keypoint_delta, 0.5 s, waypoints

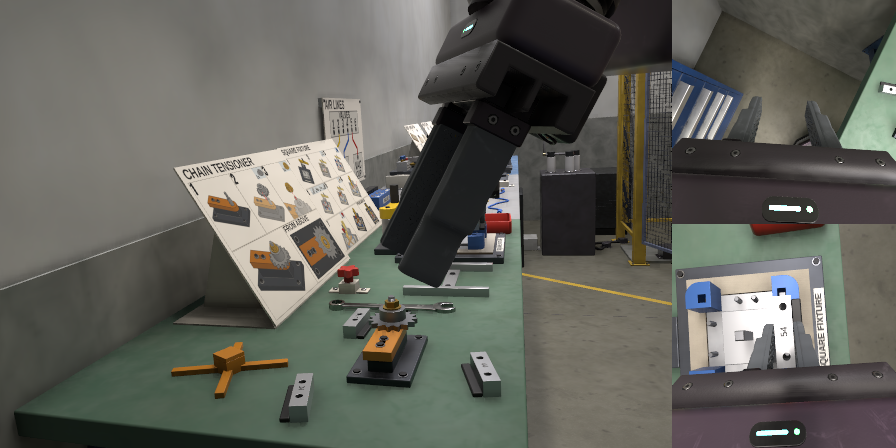R 298 238 1232, 16 85 50, 95 0 -30, 20. L 36 66 280, -49 87 -3, -7 0 100, 48. Base. Camera 319, -1 18 98, 100 8 0

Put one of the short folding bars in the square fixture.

R500504500511501496489501503 L500500500 B500500500
